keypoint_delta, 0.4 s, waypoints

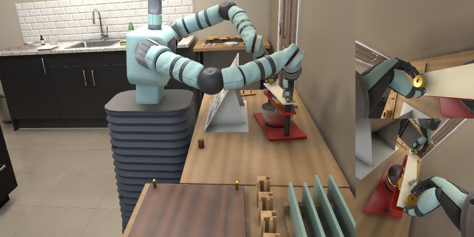R 397 426 1236, 0 100 0, 39 0 92, 35, tips 13 15 104, 20 63 105, 5 63 105. L 394 426 1494, 0 100 0, -80 0 -60, 35, tips 13 -16 104, 20 -63 105, 6 -63 105. Base. Camera 605, -3 36 93, 100 7 0

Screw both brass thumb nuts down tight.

R500500500502500510496500490t500505500i500495500m500495500 L501500499507500509492500494t500496501i500507500m500506500 B500500500
